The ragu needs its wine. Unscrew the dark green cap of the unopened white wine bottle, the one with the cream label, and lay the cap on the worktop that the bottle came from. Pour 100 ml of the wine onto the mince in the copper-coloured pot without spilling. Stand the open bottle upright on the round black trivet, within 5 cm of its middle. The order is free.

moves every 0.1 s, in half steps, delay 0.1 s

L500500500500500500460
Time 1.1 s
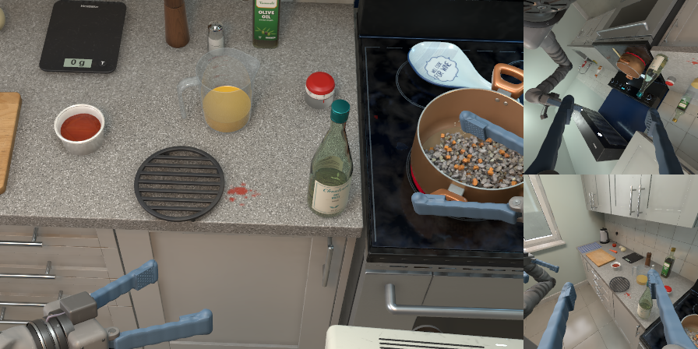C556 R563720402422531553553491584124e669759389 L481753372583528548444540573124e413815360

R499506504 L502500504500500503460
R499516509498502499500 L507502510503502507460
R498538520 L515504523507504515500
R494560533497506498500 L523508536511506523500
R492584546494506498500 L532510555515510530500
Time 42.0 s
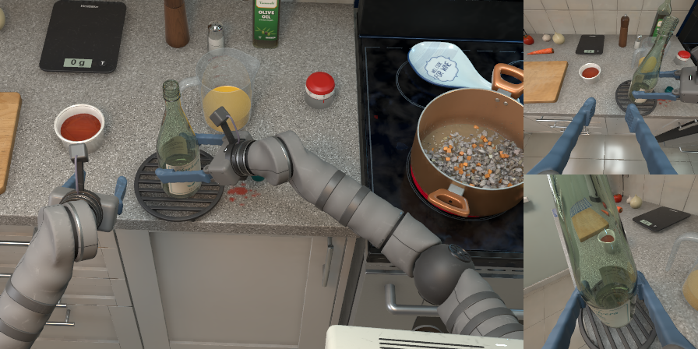C556 R468830483423551538544500590077e582805405 L442796446502564576598513487053e403806343

hold
hold
hold
hold
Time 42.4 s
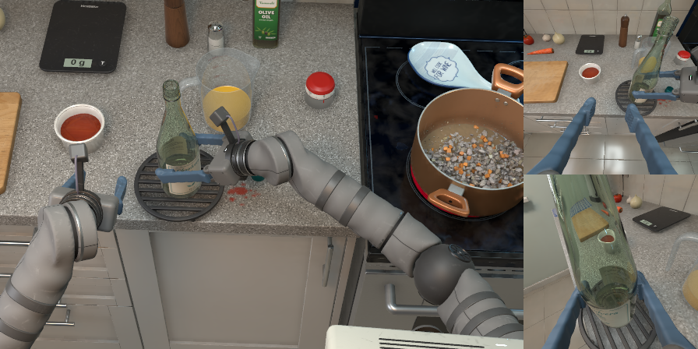C556 R468830483423551538544500590077e582805405 L442796446502564576598513487053e403806343

hold
hold
hold
hold
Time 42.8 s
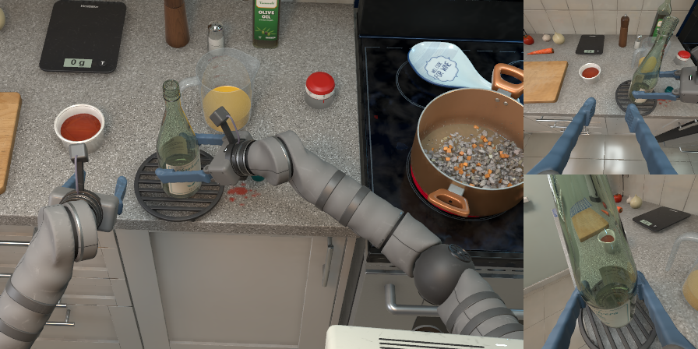C556 R468830483423551538544500590077e582805405 L442796446502564576598513487053e403806343

hold
hold
hold
hold
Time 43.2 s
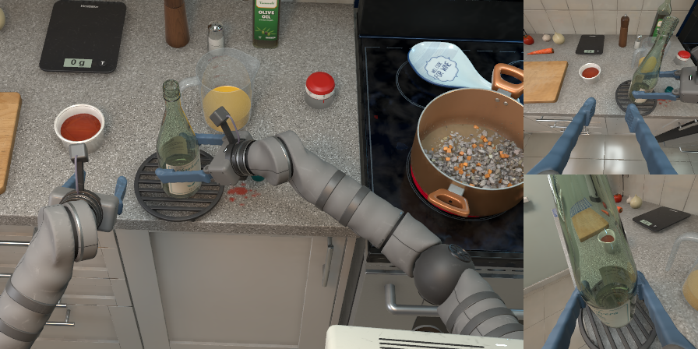C556 R468830483423551538544500590077e582805405 L442796446502564576598513487053e403806343

hold
hold
hold
hold
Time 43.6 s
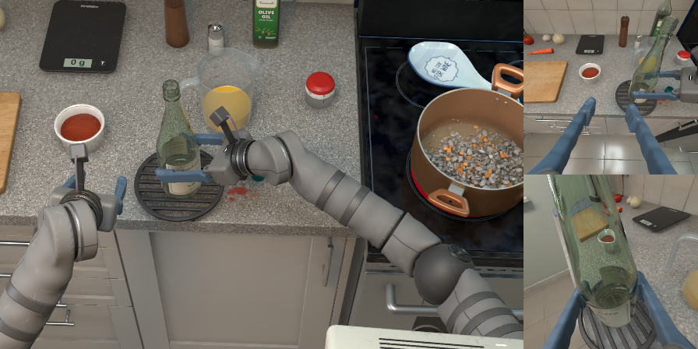C556 R468830483423551538544500590077e582805405 L442796446502564576598513487053e403806343

hold
hold
hold
hold
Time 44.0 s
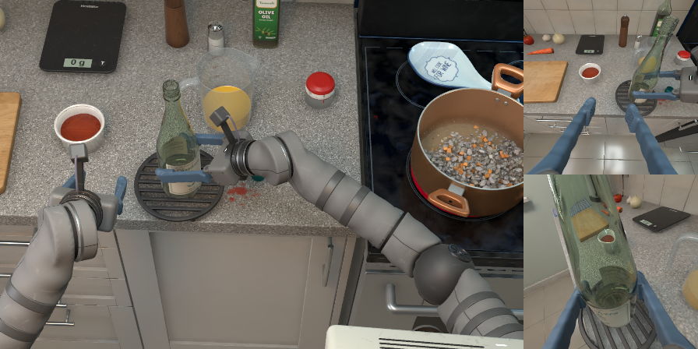C556 R468830483423551538544500590077e582805405 L442796446502564576598513487053e403806343

hold
hold
hold
hold
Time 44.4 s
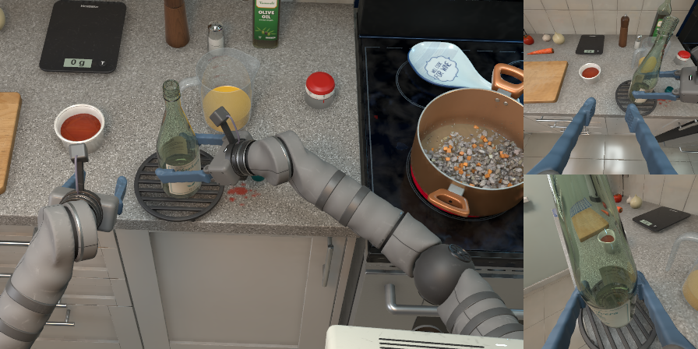C556 R468830483423551538544500590077e582805405 L442796446502564576598513487053e403806343

hold
hold
hold
hold
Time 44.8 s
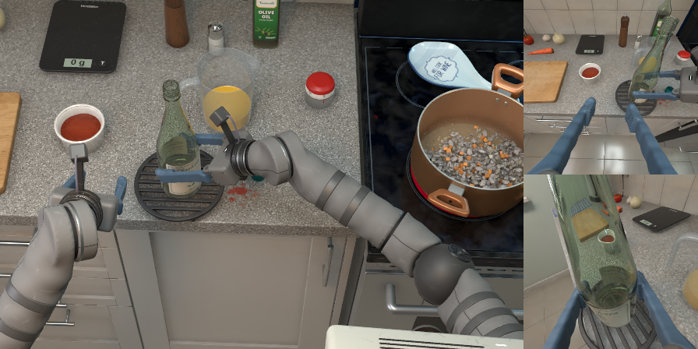C556 R468830483423551538544500590077e582805405 L442796446502564576598513487053e403806343

hold
hold
hold
hold
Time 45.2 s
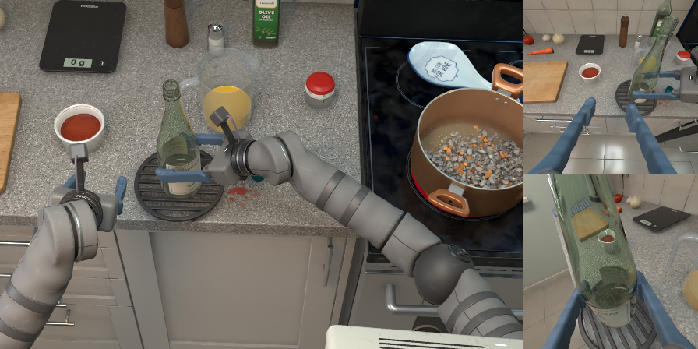C556 R468830483423551538544500590077e582805405 L442796446502564576598513487053e403806343

hold
hold
hold
hold
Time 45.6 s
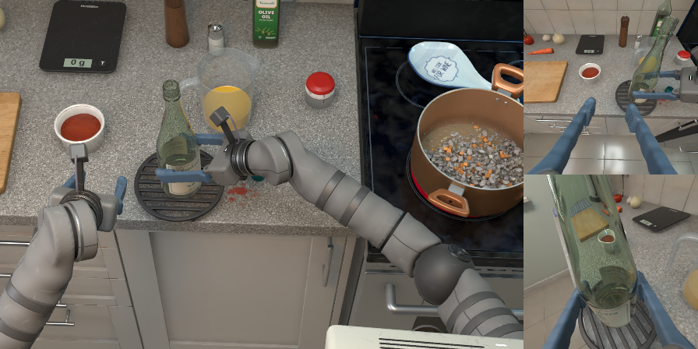C556 R468830483423551538544500590077e582805405 L442796446502564576598513487053e403806343

hold
hold
hold
hold
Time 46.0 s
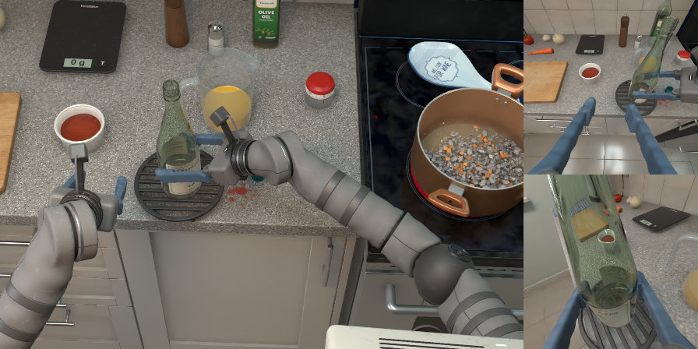C556 R468830483423551538544500590077e582805405 L442796446502564576598513487053e403806343

hold
hold
hold
hold
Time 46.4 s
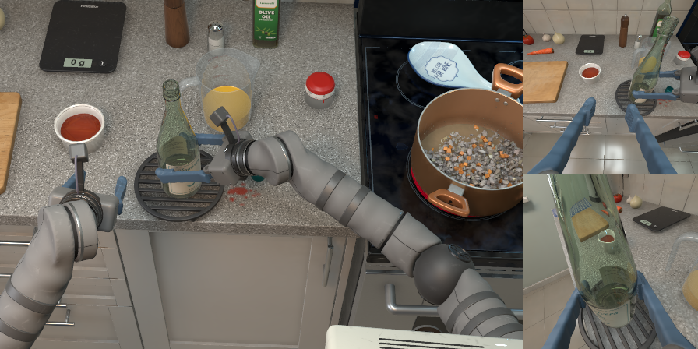C556 R468830483423551538544500590077e582805405 L442796446502564576598513487053e403806343

hold
hold
hold
hold
